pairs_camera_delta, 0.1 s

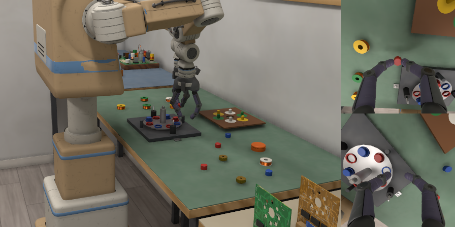R 56 3 1612, 0 92 39, 94 14 -32, 30, tips 0 -24 146, 0 23 147. L 39 -44 1810, -2 95 30, 51 27 -82, 14, tips 0 14 146, 0 -16 146. Base. Camera 543, 3 -96 -30

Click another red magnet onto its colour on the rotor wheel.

R: position x=+31 y=+17 z=-43 rotation rx=-2.1 ry=+3.1 rz=+1.7 grip=+1 thumb thumb_x=+0 thumb_y=+0 thumb_z=+1 index index_x=+0 index_y=+0 index_z=+0 | L: position x=-29 y=+0 z=-44 rotation rx=+0.0 ry=-8.7 rz=-2.2 grip=-14 thumb thumb_x=+0 thumb_y=-12 thumb_z=-5 index index_x=+0 index_y=+19 index_z=-7
